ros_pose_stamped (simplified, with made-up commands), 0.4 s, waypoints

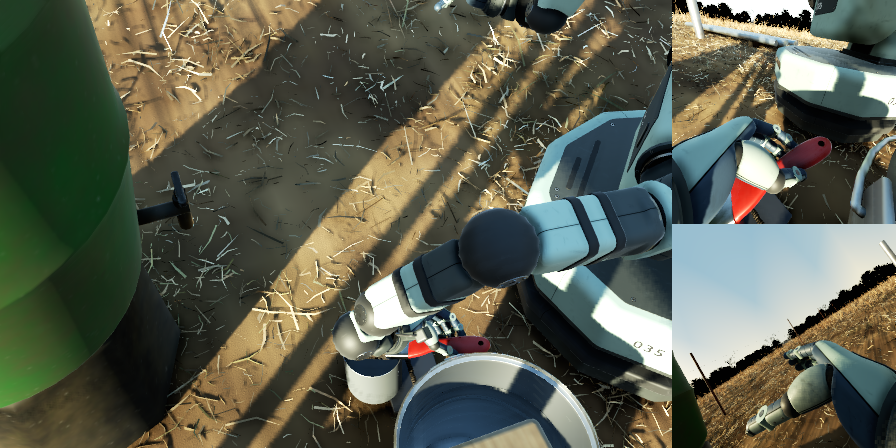R 543 -96 466, 62 78 4, 75 -61 26, 81, tips 13 -10 103, 18 89 104, 3 90 105, -11 90 102. L 281 364 171, -79 -9 -60, -20 97 13, 19, tips 12 -17 105, 23 -51 105, 3 -47 103, -10 -44 100. Camera 246 921 1194, 24 -54 -81, -90 -43 2
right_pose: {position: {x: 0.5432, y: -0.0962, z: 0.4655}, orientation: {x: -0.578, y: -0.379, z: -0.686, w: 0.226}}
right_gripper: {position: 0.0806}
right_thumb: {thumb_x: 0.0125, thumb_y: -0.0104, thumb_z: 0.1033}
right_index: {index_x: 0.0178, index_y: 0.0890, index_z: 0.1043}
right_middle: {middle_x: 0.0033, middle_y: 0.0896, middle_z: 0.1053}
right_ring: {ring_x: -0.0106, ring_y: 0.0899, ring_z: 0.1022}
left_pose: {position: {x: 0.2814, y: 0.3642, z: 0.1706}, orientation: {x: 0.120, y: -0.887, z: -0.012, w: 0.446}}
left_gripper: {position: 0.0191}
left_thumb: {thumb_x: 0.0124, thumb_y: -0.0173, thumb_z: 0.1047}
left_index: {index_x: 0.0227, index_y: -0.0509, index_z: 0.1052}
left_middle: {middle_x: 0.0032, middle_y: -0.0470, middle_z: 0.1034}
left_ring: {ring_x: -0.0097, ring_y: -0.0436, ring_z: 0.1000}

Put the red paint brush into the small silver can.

right_pose: {position: {x: 0.5432, y: -0.0962, z: 0.4657}, orientation: {x: -0.578, y: -0.378, z: -0.686, w: 0.227}}
left_pose: {position: {x: 0.2815, y: 0.3637, z: 0.1684}, orientation: {x: 0.117, y: -0.887, z: -0.012, w: 0.446}}
left_gripper: {position: 0.0002}
left_thumb: {thumb_x: 0.0124, thumb_y: -0.0523, thumb_z: 0.0914}
left_index: {index_x: 0.0165, index_y: -0.0310, index_z: 0.0959}
left_middle: {middle_x: 0.0043, middle_y: -0.0392, middle_z: 0.1000}
left_ring: {ring_x: -0.0097, ring_y: -0.0422, ring_z: 0.1003}
